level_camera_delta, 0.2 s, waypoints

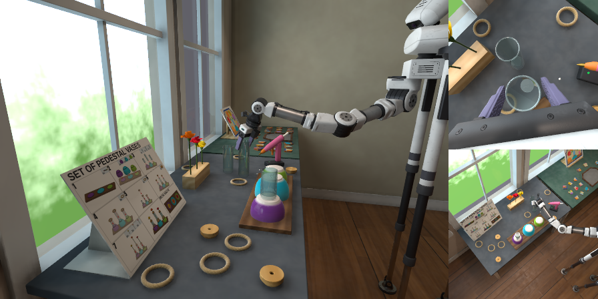R 95 318 1273, -29 90 32, 73 0 68, 72. Base. Camera 1255, 0 26 97, 100 0 0

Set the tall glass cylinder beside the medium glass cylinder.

R500498500500500500513 B500500500
